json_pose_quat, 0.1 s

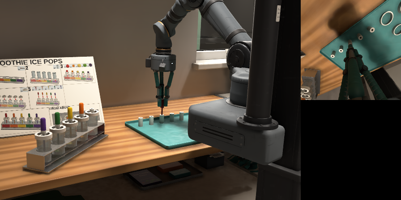R 579 -138 89, -1 1 -100, -4 -100 -1, 13. Base. Camera -497 865 445, 73 -64 -23, -65 -76 2
{"arm": {"position": [0.579, -0.138, 0.089], "rotation": [0.003, -1.000, 0.020, 0.005], "gripper": 0.013}, "base": [0.000, 0.000, 0.000]}

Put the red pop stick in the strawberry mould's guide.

{"arm": {"position": [0.580, -0.138, 0.108], "gripper": 0.008}}
